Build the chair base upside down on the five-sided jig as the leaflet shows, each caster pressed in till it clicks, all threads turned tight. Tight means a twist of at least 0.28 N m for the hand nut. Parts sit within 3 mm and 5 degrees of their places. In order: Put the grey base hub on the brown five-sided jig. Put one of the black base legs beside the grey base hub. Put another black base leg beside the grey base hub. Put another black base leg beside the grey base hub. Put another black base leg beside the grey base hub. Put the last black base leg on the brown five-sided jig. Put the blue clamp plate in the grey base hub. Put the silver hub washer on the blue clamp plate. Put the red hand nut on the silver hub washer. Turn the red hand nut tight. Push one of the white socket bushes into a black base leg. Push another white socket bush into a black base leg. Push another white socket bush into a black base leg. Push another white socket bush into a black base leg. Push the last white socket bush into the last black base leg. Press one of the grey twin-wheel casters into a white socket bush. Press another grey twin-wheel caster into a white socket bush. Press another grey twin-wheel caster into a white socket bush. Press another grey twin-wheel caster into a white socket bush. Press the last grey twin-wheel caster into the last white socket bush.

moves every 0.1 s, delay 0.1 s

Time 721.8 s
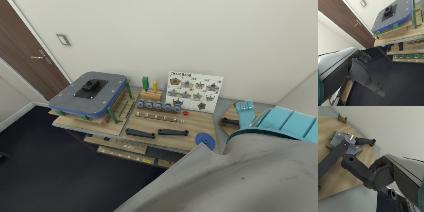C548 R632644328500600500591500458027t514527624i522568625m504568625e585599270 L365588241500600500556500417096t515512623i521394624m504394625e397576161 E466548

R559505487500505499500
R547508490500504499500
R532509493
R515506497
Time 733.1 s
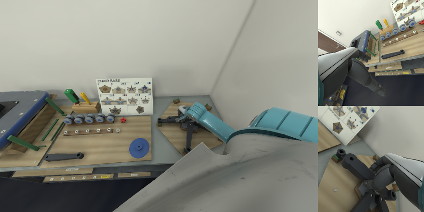C548 R535639351500600500488500599027t515526624i521568625m504568625e590595275 L364587241500600500556500417096t515512623i521394624m504394625e396576161 E466548

hold
hold
hold
hold
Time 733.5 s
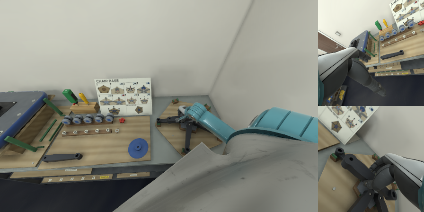C548 R536639351500600500488500599026t515526624i521568625m504568625e591596275 L365588241500600500556500417096t515512623i521394624m504394625e397576161 E466548

hold
hold
hold
hold
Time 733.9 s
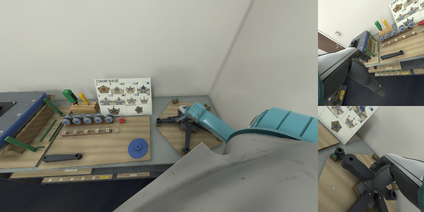C548 R536639351500600500488500599026t515526624i521568625m504568625e591596275 L365588241500600500556500417096t515512623i521394624m504394625e397576161 E466548

R506493509500498500500
R513486519500495500500
R527486531500490500500
R539490539500486500500
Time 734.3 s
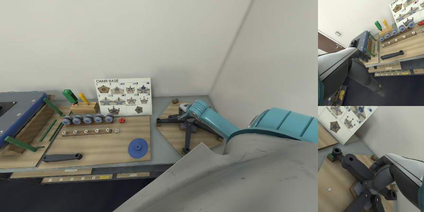C548 R537637354500600500486500599026t515526624i521568625m504568625e593593278 L365588241500600500556500417096t515512623i521394624m504394625e397576161 E466548

R548494542500484500500
R552499540500482500500
R553505537500482500500
R553511535500482500500e506474525
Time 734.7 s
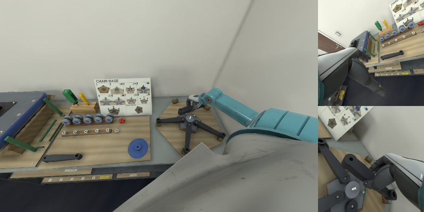C548 R554634369500600500466500594026t515526624i521568625m504568625e605578289 L365588241500600500556500417096t515512623i521394624m504394625e397576161 E466548

R550519527501484500500
R544526518501486500500
R529531507500490500500
R515529501500494500500
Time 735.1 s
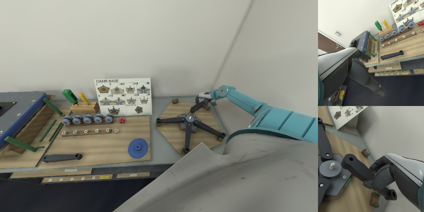C548 R576640382500600500444500583026t515526624i521568625m504568625e604573298 L365588241500600500556500417096t515512623i521394624m504394625e397576161 E466548

R506518498
R502506499
hold
hold
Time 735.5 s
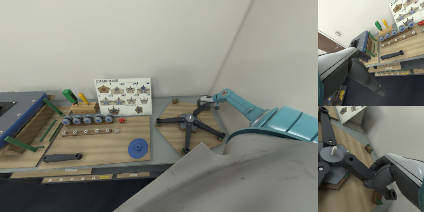C548 R582650383500600500438500578026t515526624i521568625m504568625e599577300 L365588241500600500556500417096t515512623i521394624m504394625e397576161 E466548

R499504500501501499500
R499508500
R499514499
R500517500
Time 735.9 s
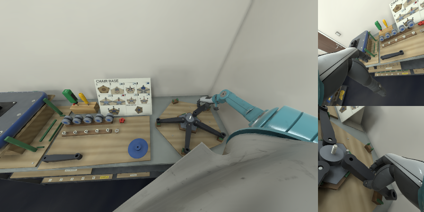C548 R582651383500600501438500579026t515526624i521568625m504568625e598578299 L365588241500600500556500417096t515512623i521394624m504394625e397576161 E466548

R500518500
R500515500
R500509500
hold
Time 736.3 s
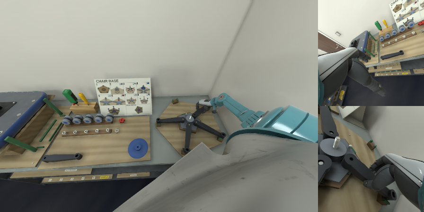C548 R582659383500600501438500579026t515526624i521568625m504568625e594582301 L365588241500600500556500417096t515512623i521394624m504394625e397576161 E466548

hold
Rt501518495i500488497m500494498
Rt500506498i500496499m500498499
Rt500499500i500501500m500501500
R500501500t500499500i500501500m500501500
Rt500499500i500502500m500502500
Rt500498500i500502500m500502500
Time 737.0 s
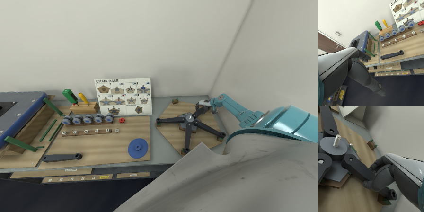C548 R582660384501600501438500579030t515524624i521569625m504569625e593582302 L365588241500600500556500417096t515512623i521394624m504394625e397576161 E466548

Rt500494500i500506500m500506500
Rt500494500
hold
Ri500501500
R500497500
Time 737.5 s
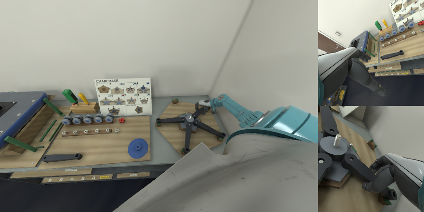C548 R582660383501600501438500579042t515518624i521576625m504575625e593582302 L365588241500600500556500417096t515512623i521394624m504394625e397576161 E466548

R501486500
R499475500
R492469496500495500500
R481468491500490500500
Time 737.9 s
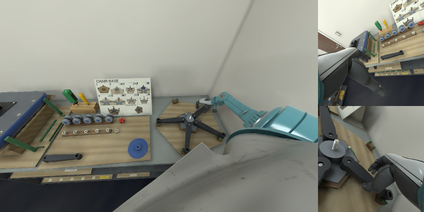C548 R582655383501600501438500579043t515518624i521576625m504576625e597580300 L365588241500600500556500417096t515512623i521394624m504394625e397576161 E466548

R466473484499482500500
R453479477499474500500
R446486473499470500500
R443491472500469500500e496499508
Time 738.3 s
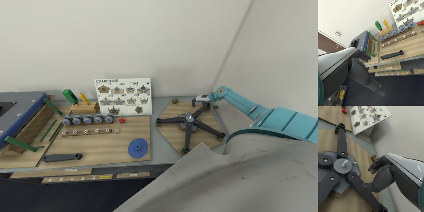C548 R568643377501600501421500561043t515518624i521576625m504576625e603575298 L365588241500600500556500417096t515512623i521394624m504394625e397576161 E466548

R442496473500468501500
R442499472499468501500
R441501472499468501500
R442502473499468500500
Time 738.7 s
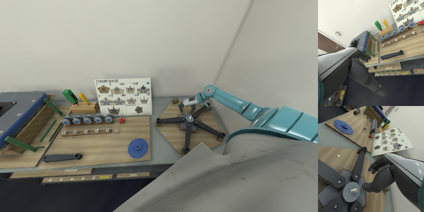C548 R544641365501600501402501519043t515518624i521576625m504576625e599576302 L365588241500600500556500417096t515512623i521394624m504394625e397576161 E466548

R442503473499468500500
R442505473499468500500
R442506472499469501500
R443507472500469501500
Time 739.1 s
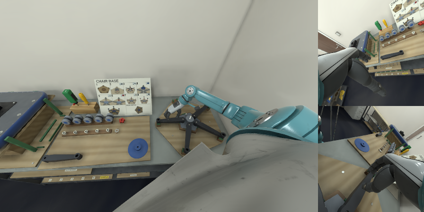C548 R520642354501600500404501472043t515518624i521576625m504576625e585583309 L365588241500600500556500417096t515512623i521394624m504394625e397576161 E466548

R443508472500469500500
R443509473500469500500
R444510474500470500500
R447510475500471500500
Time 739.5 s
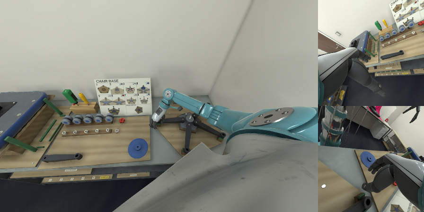C548 R495646342500600500426501432043t515518624i521576625m504576625e563588315 L365588241500600500556500417096t515512623i521394624m504394625e397576161 E466548

R458510479500477500500
R470510485500484500500
R485506492500491500500
R495502498
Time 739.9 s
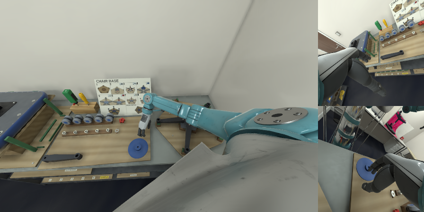C548 R477650333501600501454501411043t515518624i521576625m504576625e541588317 L365588241500600500556500417096t515512623i521394624m504394625e397576161 E466548

hold
R500500500500501500500
hold
hold
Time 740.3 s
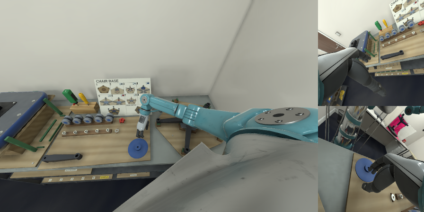C548 R476651333501600500456501410043t515518624i521576625m504576625e539588317 L365588241500600500556500417096t515512623i521394624m504394625e397576161 E466548

B501501501
B505507508
B513518522
R498500500 B522531537
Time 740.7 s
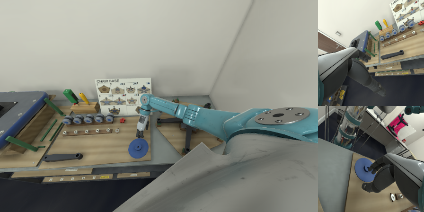C548 R475650333500600500456501410043t515518624i521576625m504576625e538588317 L364587241500600500556500417096t515512623i521394624m504394625e396576161 E466548

B528541548
B531545554
B531545554
B528540549
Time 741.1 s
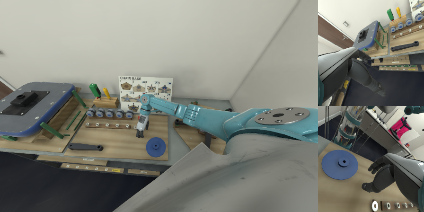C548 R476651333501600500456501410043t515518624i521576625m504576625e539588317 L365588241500600500556500417096t515512623i521394624m504394625e397576161 E466548

B522532539
B514520524
B506508511
B507506511
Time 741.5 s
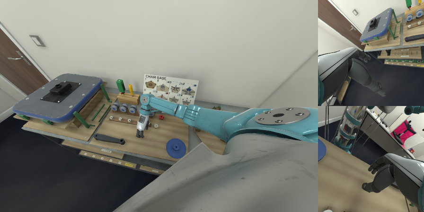C548 R476651333501600500456501410043t515518624i521576625m504576625e540588317 L365588241500600500556500417096t515512623i521394624m504394625e398576161 E466548

B517514523
B530525539
B539533551
B543536556
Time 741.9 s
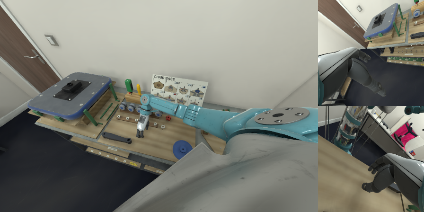C548 R475650333500600501456501410043t515518624i521576625m504576625e538588317 L364587241499600500556500417096t515512623i521394624m504394625e395576161 E466548

B541535555
B536530548
B527523536
B515513521
